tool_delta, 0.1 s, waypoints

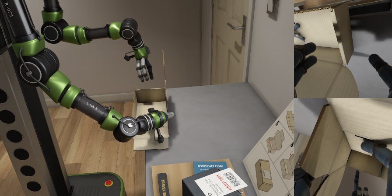R 19 604 943, 33 47 82, -90 41 12, 65, tips 0 -20 147, 12 37 147, -12 88 141. L -42 525 1180, 20 89 -41, 29 35 89, 84, tips 0 51 146, 12 -50 147, -12 -50 146. Base. Camera 1423, -4 47 88, 100 9 0

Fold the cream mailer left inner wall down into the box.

R503503503501501497503t500501499i500504501m500508494 L494505483521498512499t500499500i500500500m500500500 B500500500
